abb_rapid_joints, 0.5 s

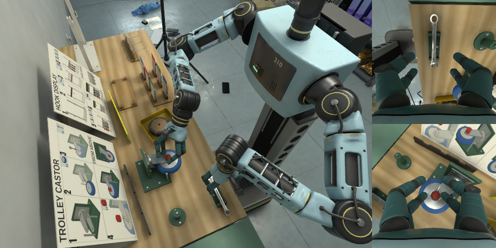R joints 60 23 -78 104 36 -68 136, 510 55 933, 51 36 -78, 58 -82 0, 30, tips 18 -23 131, 19 23 131, -19 22 131, -19 -22 131. L joints 46 60 -56 128 70 -98 -120, 370 214 922, 0 0 -100, 100 1 0, 70, tips 19 43 129, 19 -43 129, -19 -43 129, -19 43 130. Torso joints 721. Base. Camera 596 440 1672, -23 -54 -81, -93 38 1
T_ROB_R: MoveAbsJ [60.3,22.7,-77.8,104.3,36.4,-67.6,136.0], vmax, fine, tool0;
T_ROB_R: g_MoveTo 29.6;
T_ROB_R: Set_thumb [18.4,-23.1,131.1];
T_ROB_R: Set_index [18.6,22.7,131.4];
T_ROB_R: Set_middle [-18.6,21.8,130.9];
T_ROB_R: Set_ring [-18.6,-22.0,130.9];
T_ROB_L: MoveAbsJ [45.6,60.4,-55.7,128.2,70.1,-97.5,-119.5], vmax, fine, tool0;
T_ROB_L: g_MoveTo 70.0;
T_ROB_L: Set_thumb [18.6,43.3,129.3];
T_ROB_L: Set_index [18.6,-42.9,129.3];
T_ROB_L: Set_middle [-18.6,-43.0,129.3];
T_ROB_L: Set_ring [-18.6,42.8,129.6];
Set_torso [721.4];
Set_base [0.0,0.0,0.0];

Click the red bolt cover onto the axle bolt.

T_ROB_R: MoveAbsJ [60.4,20.4,-79.4,104.1,34.7,-68.5,138.5], vmax, fine, tool0;
T_ROB_R: Set_thumb [18.4,-23.1,131.0];
T_ROB_R: Set_index [18.6,22.6,131.2];
T_ROB_R: Set_middle [-18.6,22.8,130.7];
T_ROB_R: Set_ring [-18.6,-23.0,131.2];
T_ROB_L: g_MoveTo 69.5;
T_ROB_L: Set_thumb [18.6,42.7,129.3];
T_ROB_L: Set_index [18.6,-42.8,129.4];
T_ROB_L: Set_middle [-18.6,-43.4,129.2];
T_ROB_L: Set_ring [-18.6,42.7,129.7];
Set_base [0.1,-0.1,0.0];
